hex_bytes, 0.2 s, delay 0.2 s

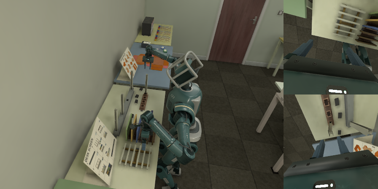R 110 979 1841, 0 100 0, -99 0 15, 41. L 71 990 867, 0 100 0, 16 0 99, 110. Base. Camera 1342, 3 58 81, 100 -5 0

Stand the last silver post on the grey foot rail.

8028059B7800800800A06800800800800800800000800800800
